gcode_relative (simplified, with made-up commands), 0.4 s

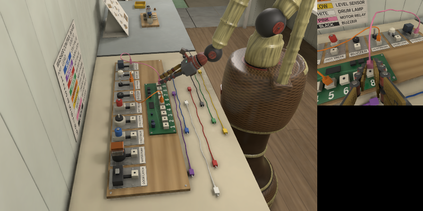R 498 109 93, 82 0 -58, 0 -100 0, 16. Base. Camera 344 1217 807, 13 -78 -62, -99 -15 -1

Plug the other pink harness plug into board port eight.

G91 G1 X0.9 Y-0.1 Z-4.6 A0.0 B0.0 C0.0 S0.1
